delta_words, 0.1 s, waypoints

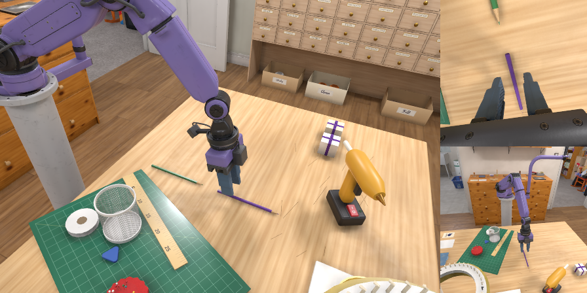R 47 535 506, 18 98 -8, 45 0 90, 32. Camera 577, 2 64 77, 100 -4 0

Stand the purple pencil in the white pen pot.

R right 1 down 1 tipaway 0
